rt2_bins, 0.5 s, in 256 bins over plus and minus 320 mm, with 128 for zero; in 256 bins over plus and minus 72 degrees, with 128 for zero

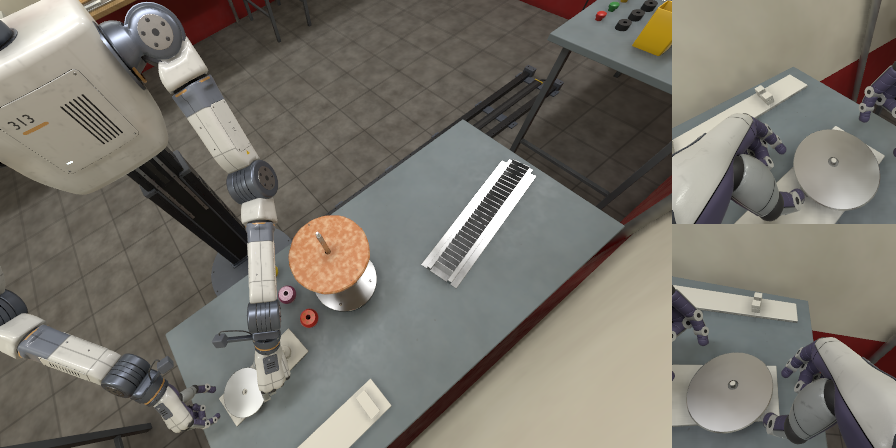R 567 -197 783, 11 41 -91, 97 -25 0, 31, tips 15 15 124, 15 79 125, 6 43 74, -10 40 66, -22 39 60. L 603 -63 784, -11 -41 -91, -97 26 0, 31, tips 15 -15 124, 15 -78 125, 7 -44 74, -10 -40 66, -21 -39 59. Base. Camera 796 190 1634, -45 17 -87, 59 80 -15

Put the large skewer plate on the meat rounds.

0 130 129 119 128 128 128 173 128 128 128 128 128 128 128 128 128 128 128 128 128 128 128 128 126 119 128 128 128 174 128 128 128 128 128 128 128 128 128 128 128 128 128 128 128 128 128 128
